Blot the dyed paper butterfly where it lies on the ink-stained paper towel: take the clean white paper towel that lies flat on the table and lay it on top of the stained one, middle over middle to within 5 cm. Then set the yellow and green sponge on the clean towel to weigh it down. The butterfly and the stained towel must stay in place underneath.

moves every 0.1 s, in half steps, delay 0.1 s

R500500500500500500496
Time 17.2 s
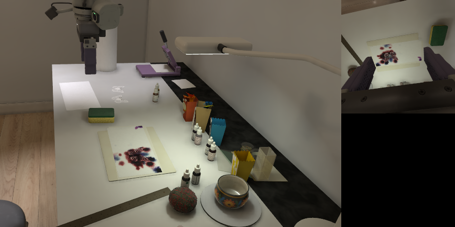C528 R452578456500600500466500594094e387466452

R494508511
R486520530500500500489
R471538557500498500500
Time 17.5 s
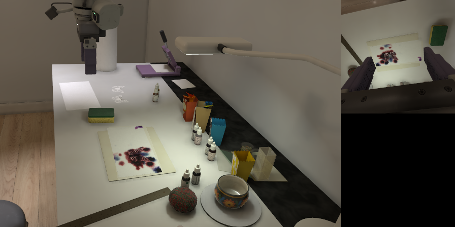C528 R452579456500600500466500594094e387466452

R461556582500498500487
R452570600500496500500
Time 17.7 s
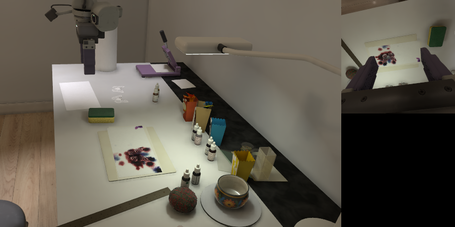C528 R450582461500600500465500594076e387467455

R448576610500496500492
R446580616
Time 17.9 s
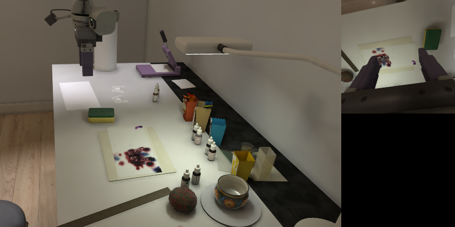C528 R446587468500600500465500594068e389468459

R445580618500496500493
R445580618
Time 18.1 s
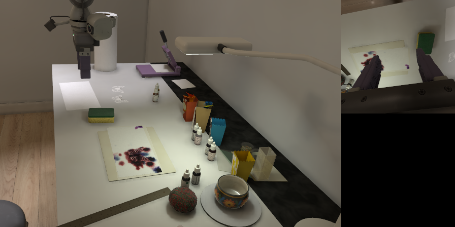C528 R442594477500600500464500593060e391470464

R445580618500496500492
R443580616
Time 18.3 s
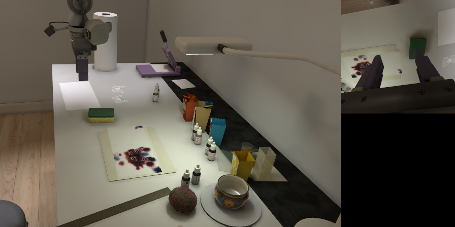C528 R438600487500600500463500593053e393473471

R443580616501496498492
R443580616
